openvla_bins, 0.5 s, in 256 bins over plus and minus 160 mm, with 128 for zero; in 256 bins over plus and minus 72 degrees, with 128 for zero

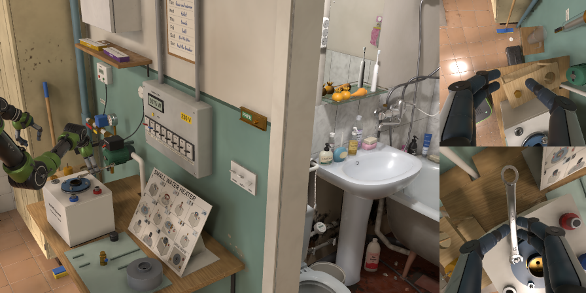R -545 102 2145, 26 84 48, 27 42 -87, 8, tips 0 -12 144, 12 13 146, -12 13 146. L -874 -30 2267, 10 73 68, 91 -34 23, 42, tips 0 30 146, 12 -28 146, -12 -29 147. Base. Camera 1207, 1 -92 -40

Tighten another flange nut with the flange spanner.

128 130 123 128 138 133 0 128 128 128 128 128 128 128 128 128 128 128 128 128 128 128 85 128 128 128 128 128 128 128 128 128 128 128 128
